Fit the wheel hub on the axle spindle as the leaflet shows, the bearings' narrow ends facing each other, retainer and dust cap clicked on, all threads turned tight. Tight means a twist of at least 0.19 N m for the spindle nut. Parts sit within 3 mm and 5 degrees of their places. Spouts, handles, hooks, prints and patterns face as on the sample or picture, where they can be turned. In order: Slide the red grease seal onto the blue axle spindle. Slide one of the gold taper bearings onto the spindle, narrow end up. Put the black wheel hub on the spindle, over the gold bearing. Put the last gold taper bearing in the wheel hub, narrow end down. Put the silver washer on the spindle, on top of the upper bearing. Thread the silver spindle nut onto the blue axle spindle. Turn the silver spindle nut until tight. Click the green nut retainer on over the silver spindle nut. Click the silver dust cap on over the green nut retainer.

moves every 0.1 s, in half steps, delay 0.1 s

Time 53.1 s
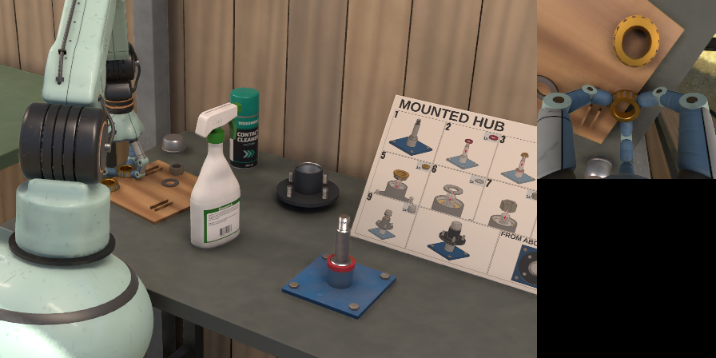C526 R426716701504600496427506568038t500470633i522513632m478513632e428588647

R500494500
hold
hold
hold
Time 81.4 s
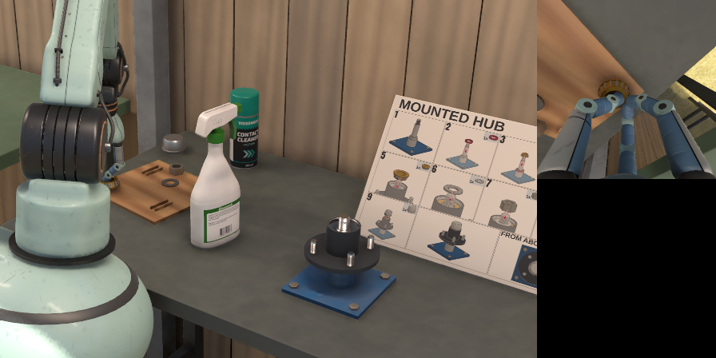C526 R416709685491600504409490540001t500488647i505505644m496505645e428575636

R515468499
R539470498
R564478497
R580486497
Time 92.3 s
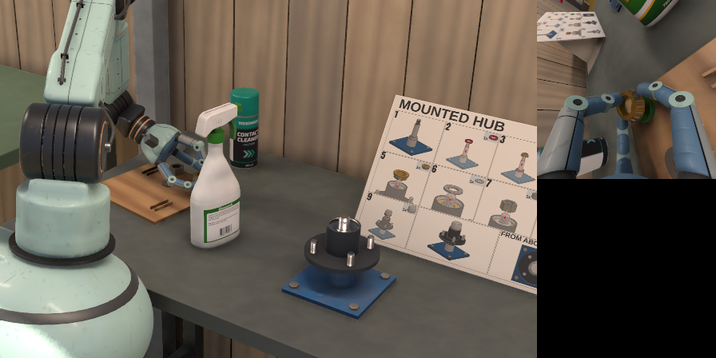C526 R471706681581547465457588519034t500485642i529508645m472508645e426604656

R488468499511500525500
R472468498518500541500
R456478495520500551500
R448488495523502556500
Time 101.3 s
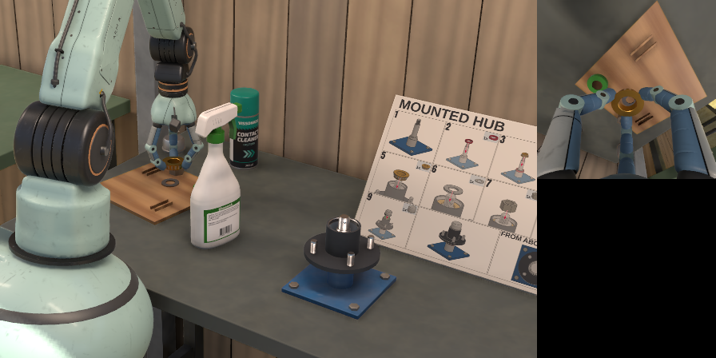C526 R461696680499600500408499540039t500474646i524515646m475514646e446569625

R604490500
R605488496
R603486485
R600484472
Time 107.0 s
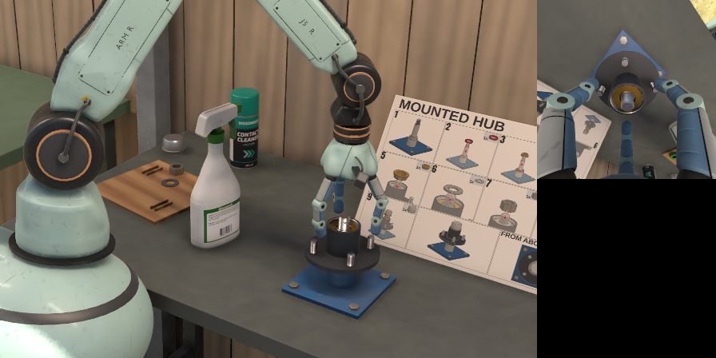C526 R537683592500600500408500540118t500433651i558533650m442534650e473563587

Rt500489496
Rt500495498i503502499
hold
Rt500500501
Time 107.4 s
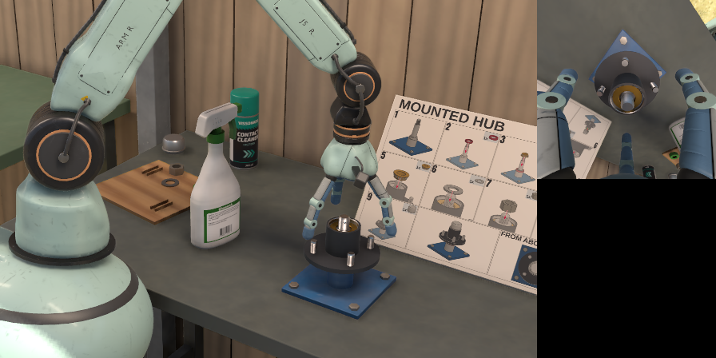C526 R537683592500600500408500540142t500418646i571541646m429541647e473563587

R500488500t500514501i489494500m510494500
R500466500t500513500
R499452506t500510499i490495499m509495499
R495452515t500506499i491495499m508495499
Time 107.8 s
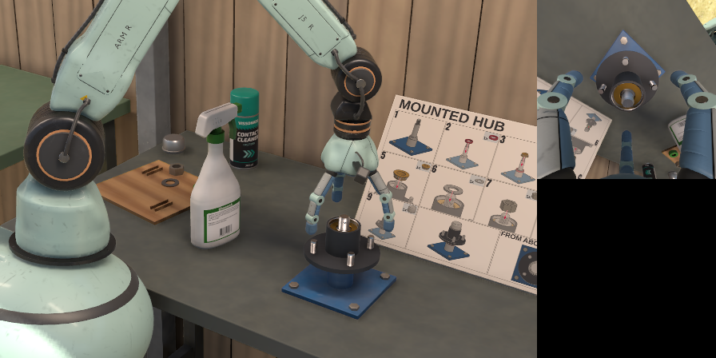C526 R537678593500600500408500540125t500429647i561535647m439536647e469561586

R488468538t500506500i490494500m509495500
R480490567t500506500i489493500m510494500
R473510588t500506500i489493500m510494500
R469520598t500507500i489494500m510494500
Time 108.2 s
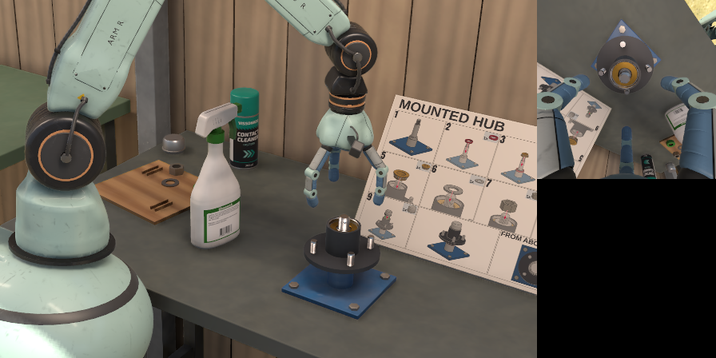C526 R534673603500600500408500540104t500437647i550529646m449530647e465559590

R466526601t500508500i489494499m510494500
R467526599t500508500i489494495m510494498
R465526599t500509500i490494491m510494494
R462524600t500509500i490494488m510494490
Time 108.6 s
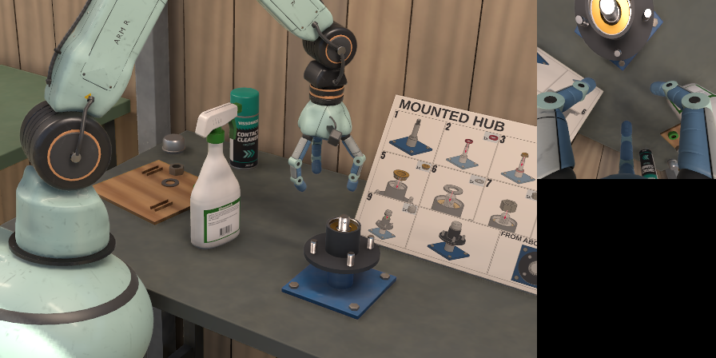C526 R527678623500600499408500540081t500445647i538522645m459524646e465561596

R459522596t500509499i496498494m508496491
R455522597t500512493i497498495m504498494
R450520594t500512489m503498495
R446518593t500511489i500500499m500500499
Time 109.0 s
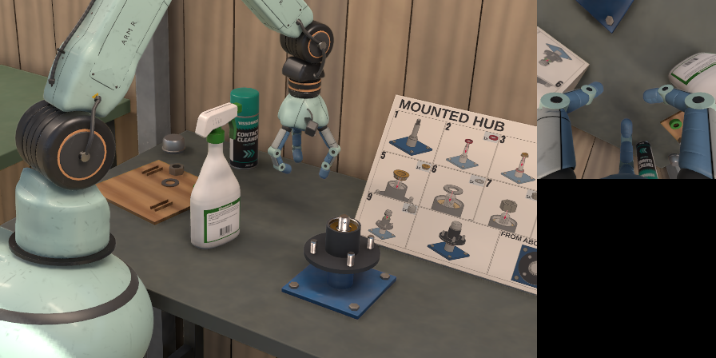C526 R518683645500600499408500540058t500457645i529517635m470517636e465565606

R443516588t500509497i493496497m508495496
R436516582t500498503i500501500m500500499
R429518577t500499499i501501500
R422520567t500499496
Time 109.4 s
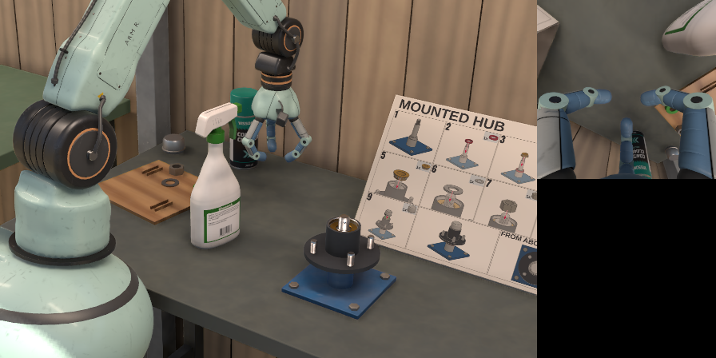C526 R505687665500600500408500540044t500468637i525514632m475514633e461568615

R413522561t500502495
R410526550t500501498
R405528543
R403528535
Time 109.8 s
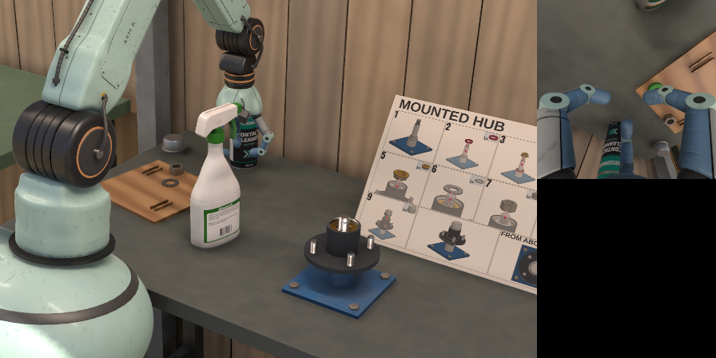C526 R487692679500600500408500540049t500468633i528517633m472516633e455571623

R399530532
R402530528
R409534526
R417538523
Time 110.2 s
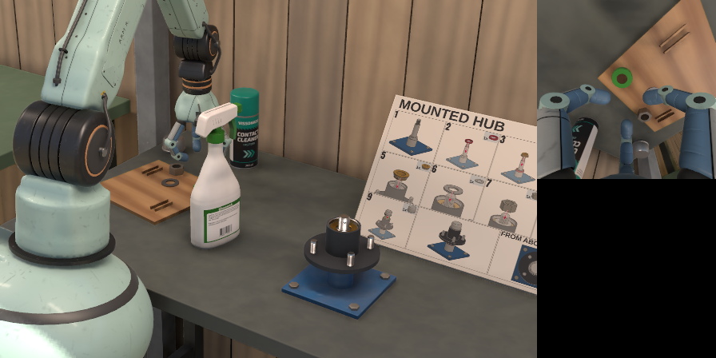C526 R465698686500600500408500540049t500468633i528517633m472516633e447573629

R443542517
R476542507
R496532501
R500516500
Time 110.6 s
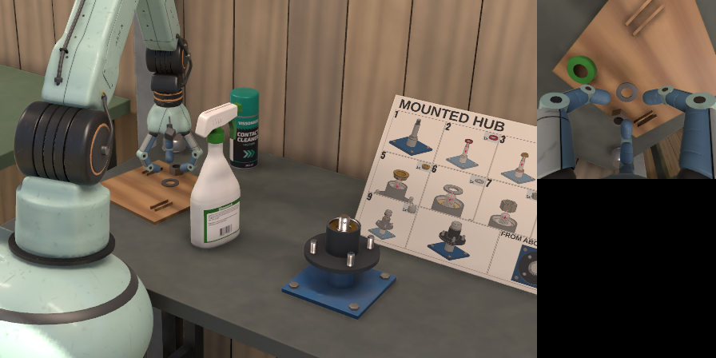C526 R452707690500600500408500540049t500468633i528517633m472516633e443577636

hold
hold
hold
R502510498
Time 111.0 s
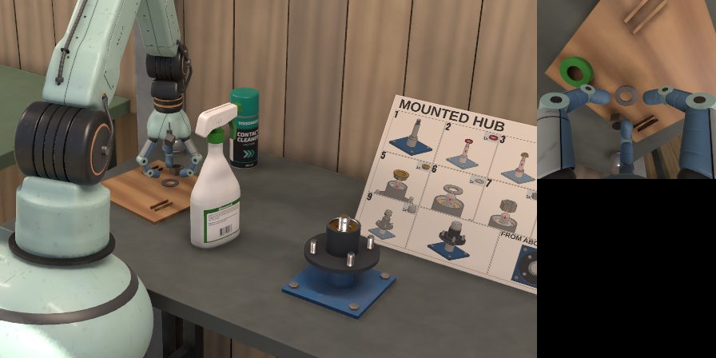C526 R452709690500600500408500540049t500468633i528517633m472516633e443579637

R502522498
R500528500
R500524500
R500514500
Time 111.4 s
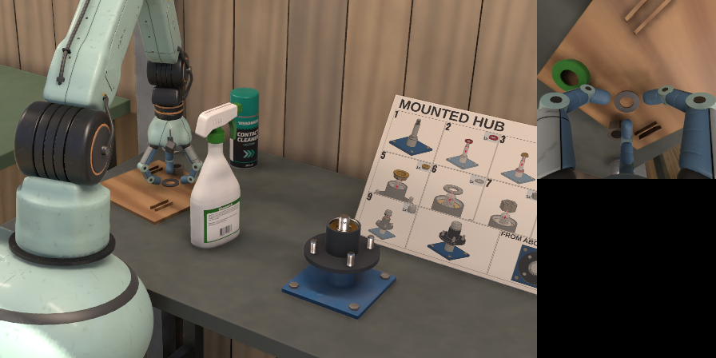C526 R452714690500600501408499540048t500468633i528517633m474516631e444581639

R500512500m497500502
Rm497499502
hold
Rm500499500
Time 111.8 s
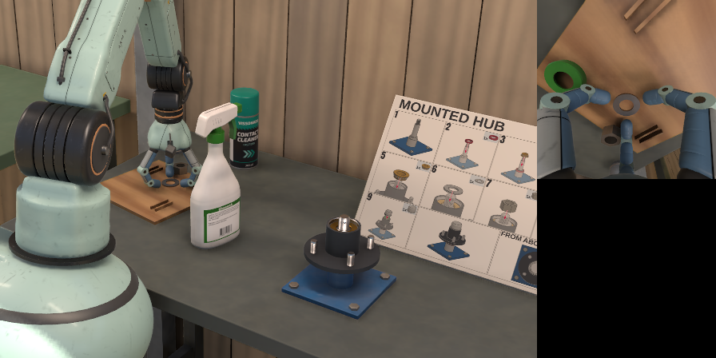C526 R452715690500600500408500540049t500468633i528517633m471516633e444582640

Rt500505500i496497500m505497500
hold
R500502500t500503499
Rt500504499i495497499m505498499
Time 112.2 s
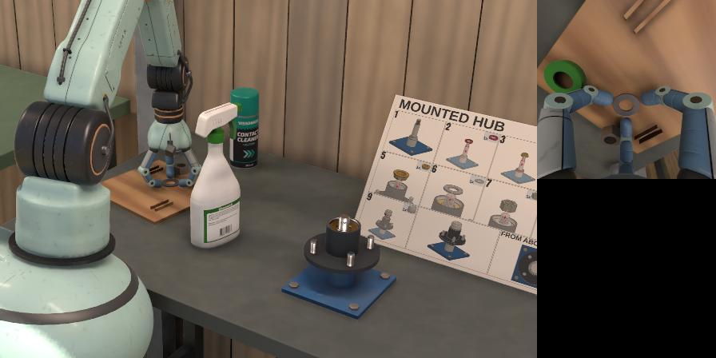C526 R452715690500600500408500540040t500472633i525514633m476514633e444582640

Rt500507500i495497500m505498500
Rt500506500m505498500
Ri496498500m504497500
Rt500499499i498499499m501499499
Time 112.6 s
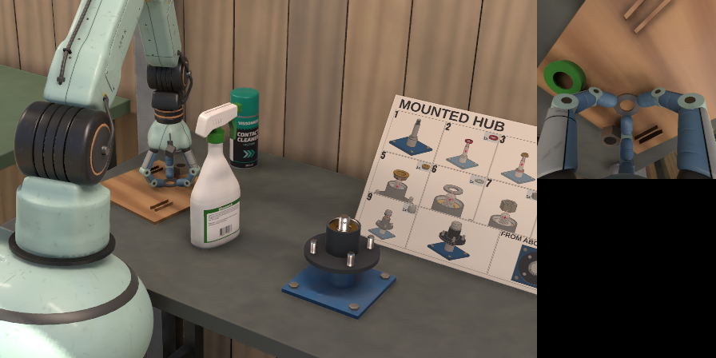C526 R452715690500600500408500540032t500477633i521512633m479512633e444582640

Rt500501498i495498497m504497497
Ri495497497m505497497
hold
Ri496498498m504498498
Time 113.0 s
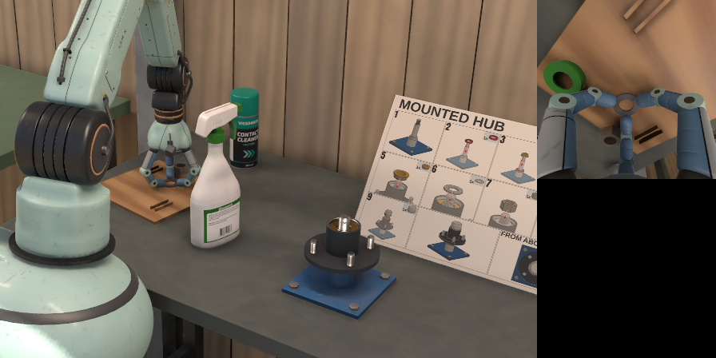C526 R452715690500600500408500540031t500476632i521511632m480511632e444582640

hold
R500498500
R500490500
R500484500
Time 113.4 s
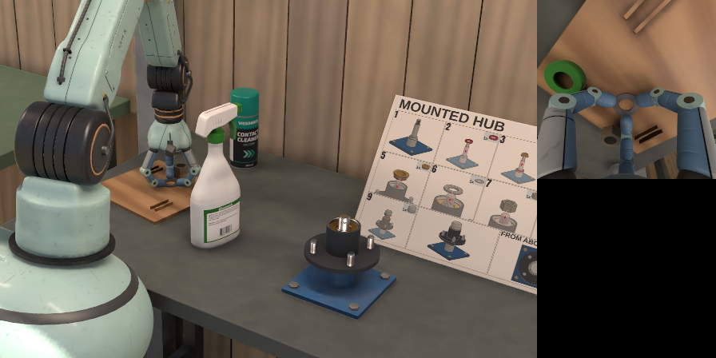C526 R452714690500600500408500540031t500476632i520511632m480512632e444582639

R500482500
R500484502
hold
R500498500
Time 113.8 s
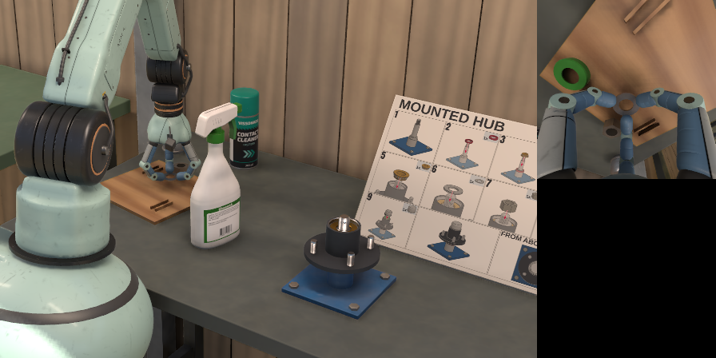C526 R452711690500600500408500540031t500476632i520511632m480512632e443580638

hold
hold
R500492500
R500484500
R500472500
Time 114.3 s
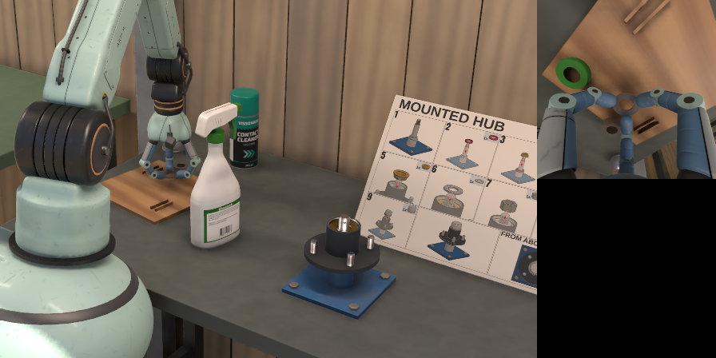C526 R452710690500600500408500540031t500476632i520511632m480512632e443579637

R504460499
R519454496
R539456490m503497498
R567466483
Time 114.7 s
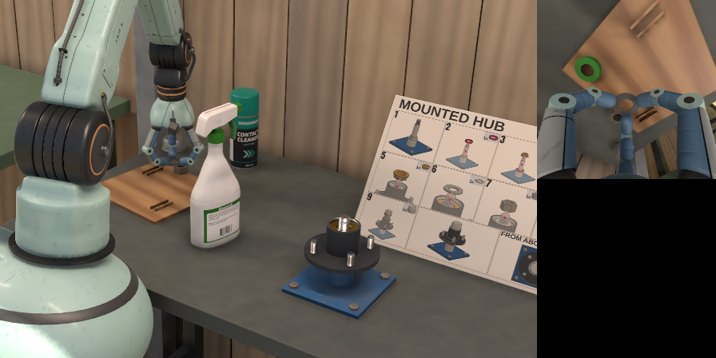C526 R455701689500600500408500540031t500476632i520511632m480512632e443575633

R590474478
R599480476
R598484472
R595484465
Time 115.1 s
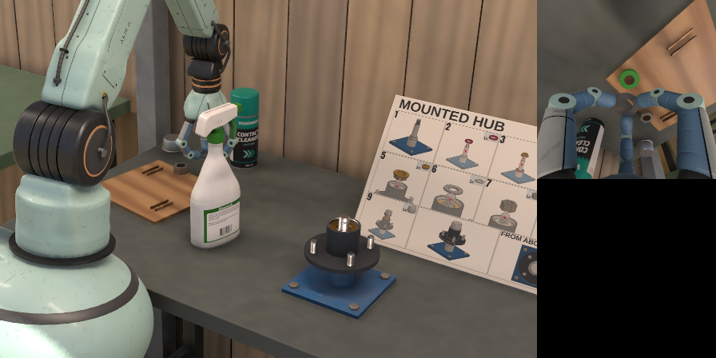C526 R475696684499600500408499540031t500476633i520511632m480511632e450572628

R593484458
R587482447
R580480439
R570478429
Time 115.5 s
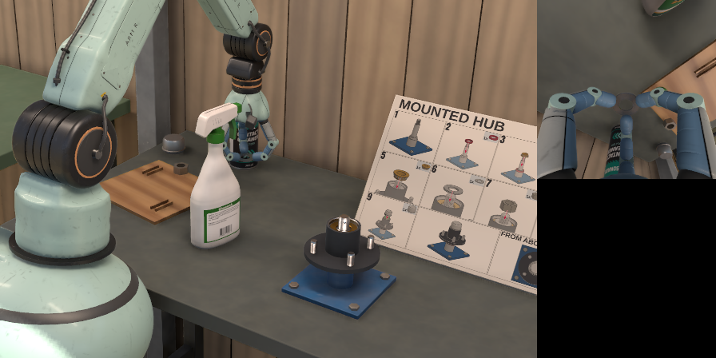C526 R495692673499600501408499540031t500476633i520511632m480511632e458571622

R563478423
R556476418
R549476412
R546476409
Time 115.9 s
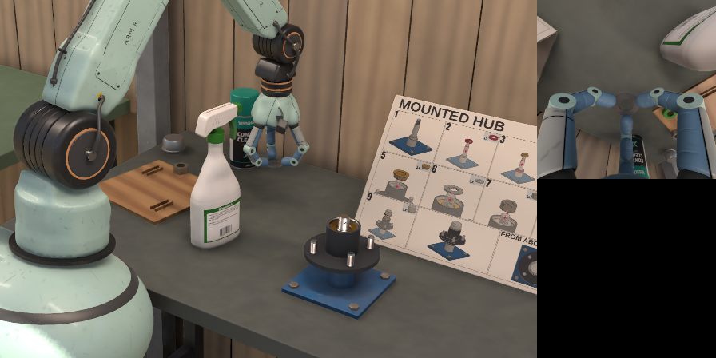C526 R508687656500600501408499540031t500476633i520511632m480511632e462567612

R544476409
R544476407
R542476409
R542478409
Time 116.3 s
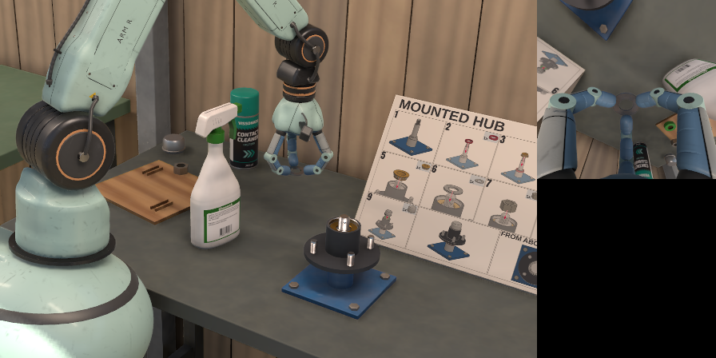C526 R518681635500600501408499540031t500476633i520511632m480511632e463562602

R542478409t500503498i497497498m502496498
R542478407
R542480407
R542482407
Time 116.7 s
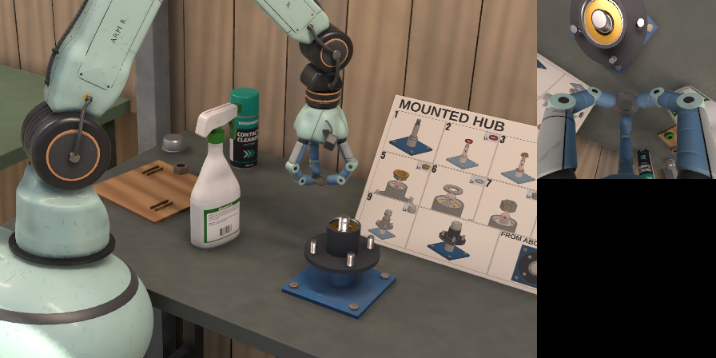C526 R527677614500600501408500540031t500475632i520511632m480510632e463560593

R539484410
R535494422
R527508438
R514524464
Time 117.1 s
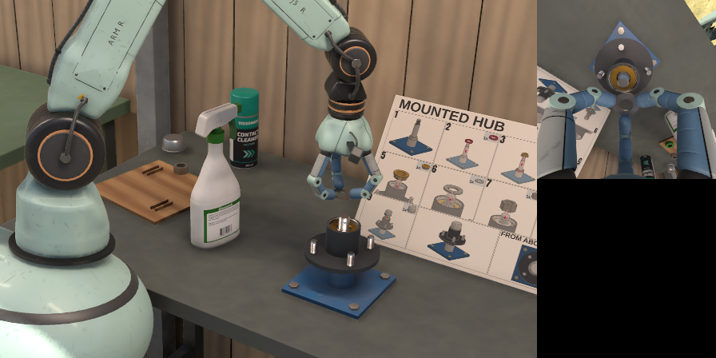C526 R536674595500600501408500540031t500475632i520511632m479509632e466559587

R504532491m504499499
R500522502
hold
hold
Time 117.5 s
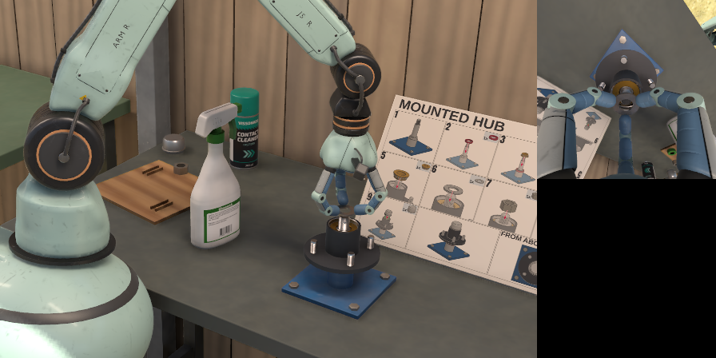C526 R537679593500600500408500540031t500476632i520511632m479510633e470561586

hold
R500510500
R500522500
R500526500
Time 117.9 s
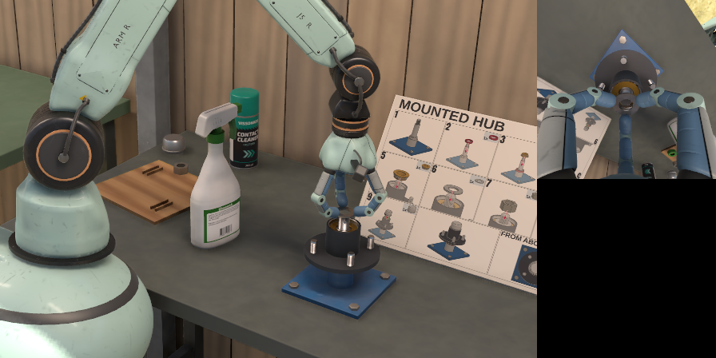C526 R537681593500600500408500540031t500476632i520511632m479510633e471562586

R500524500
R500520500
R500514502
R500508500
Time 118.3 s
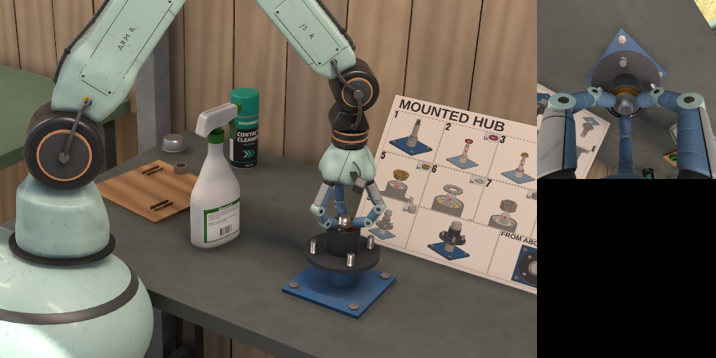C526 R537686593500600500408500540031t500476632i520511632m479510633e474564587

Rt500503499i497496498m504500498
R500502500
hold
Rt500502499i497497498m503500498
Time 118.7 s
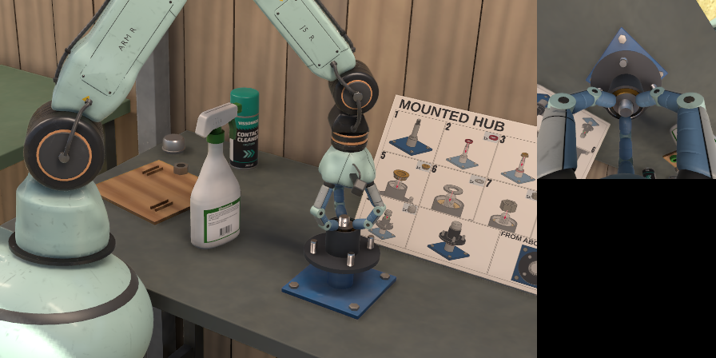C526 R537686593500600500408500540031t500476632i521510632m480510632e474564587

R500500500t500501500i499500500m501499500
R500498500t500499500i501501500m499500500
R500492500t500496500i503502500m497501500
R500484500t500495500i504503500m495502500
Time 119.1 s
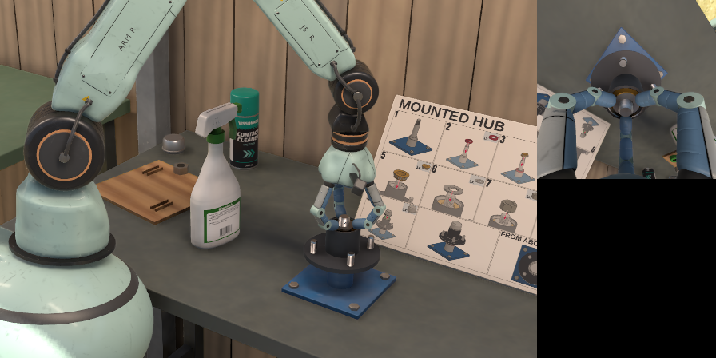C526 R537686593500600500408500540032t500475632i521510632m480511632e474564587

R500480500t500497500i503503500m496503500
R500478500i502503500
R500486500
Ri500501500
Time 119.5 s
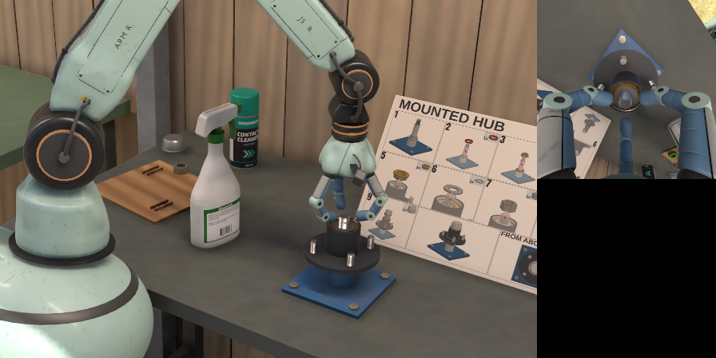C526 R536682593500600500408500540041t500471632i525514633m475513632e472562587

Rm500501500
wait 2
Rt500494506i505503506m494503506
Rt500481512i520512514m480511514
Rt500461515i531518515m469518515
Rt500459509i536521508m464521508
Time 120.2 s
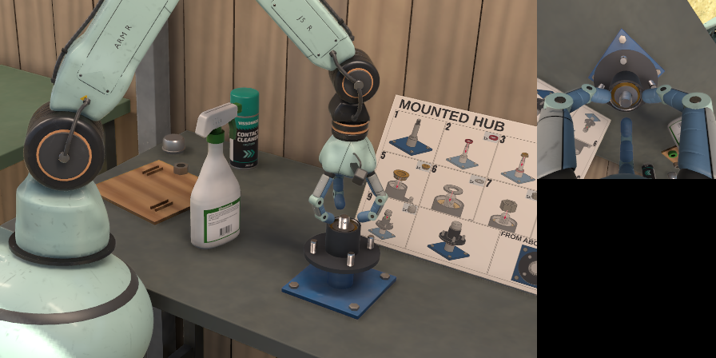C526 R537682593500600500408500540056t500464639i531518639m469518639e471562587

Rt500470502
Rt500482498i517510498m483510498
Rt500492498
Ri504502499
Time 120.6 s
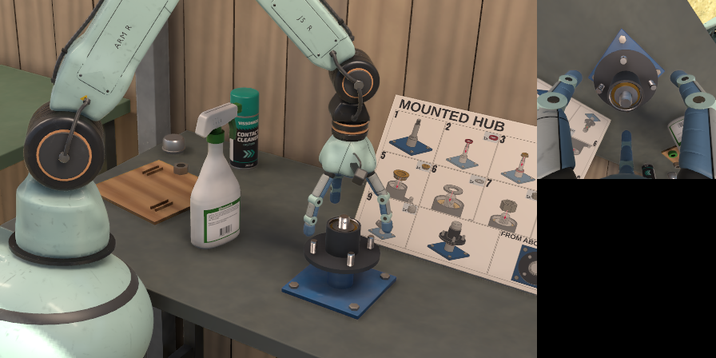C526 R537682593500600500408500540139t500422648i567539648m433539648e471562587

R500496500t500505500i495497500m505497500
R500476500t500516500i489494500m511494500
R500458502t500513500
R495456513500498500500t500509499i491495499m509495499
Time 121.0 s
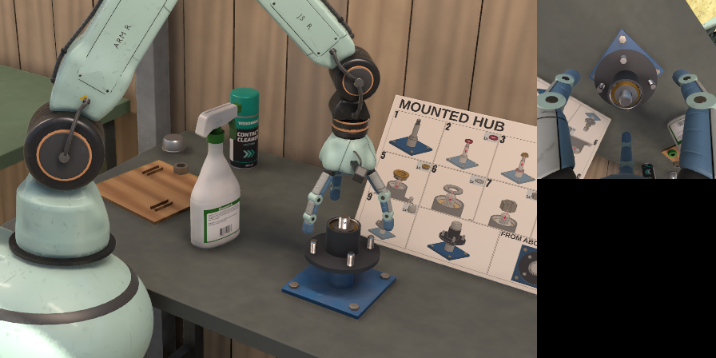C526 R537678593500600500408500540128t500429647i563536647m437536647e469560586

R488466530500496500500t500504499i491495499m509495499
R479488559500496500500t500503500i490494500m510494500
R468510583500494502500t500505500i490494500m511494500
R463520596500494502500t500506500i489494500m511494500
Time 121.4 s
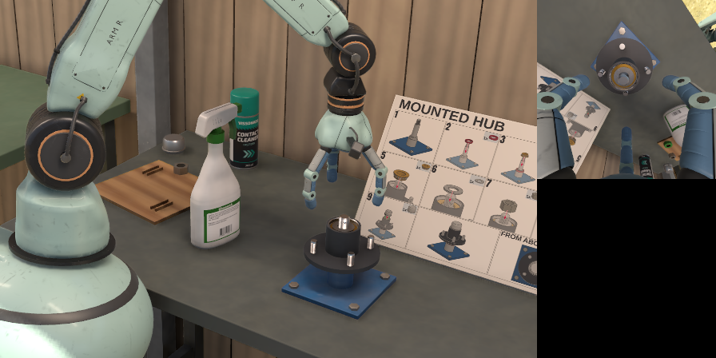C526 R533673602500600500407500537107t500436647i552530647m448530646e464559590

R463524598502494500500t500508500i490494500m511494500
R461528598502494500500t500508500i490494500m511494500
R461528596502492500500t500509500i490494500m510494500
R461528598502492500500t500509500i496498500m504497500
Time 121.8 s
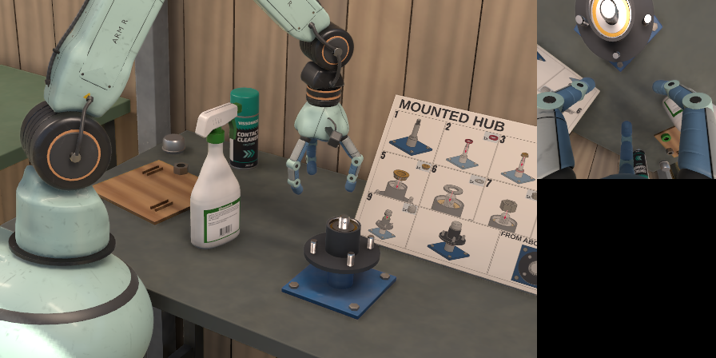C526 R526678621500600500406500533085t500444647i541524647m459524646e464560596

R463528596500494500500t500508500i496498500m504498500
R461528596500494500500t500511500i497498500m502499500
R457526595502494500500t500507499i488493498m511493498
R448524591502494500500t500504500i498499500m501499500
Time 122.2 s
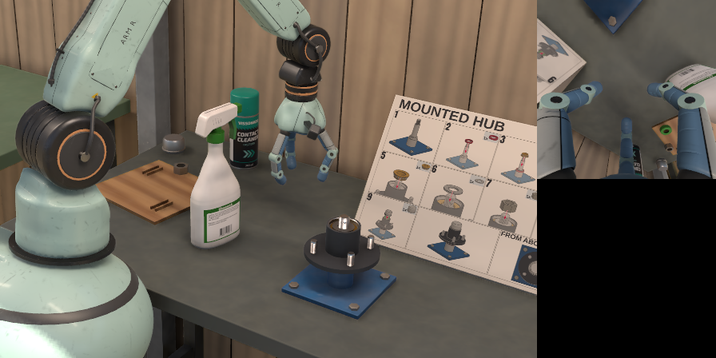C526 R516685646500600499404500527066t500457647i535520647m466520646e464566608

R441520586502494500500t500508499i491495498m509495498
R432518580502494500500t500502501i504502501m496503501
R423516576502494500500
R420514571502492500500i506503501
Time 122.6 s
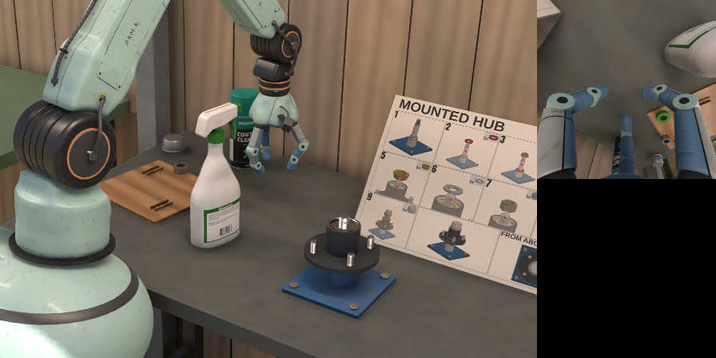C526 R502689665500600499403500523055t500463646i530517646m470517646e460569617

R418512569502492500500t500499500
R416514568502494500500
R416514568502494500500
R417514566500494500500
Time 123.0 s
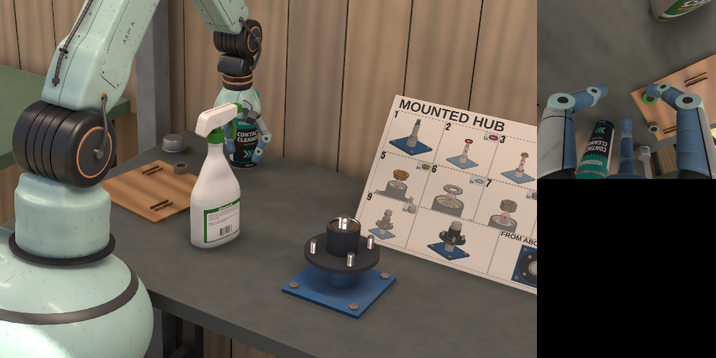C526 R484692680500600500402501518062t500461647i534519647m467520647e453571625

R417514564500494500500
R418516567502494502500
R418520567502494502500
R428522558502494500500
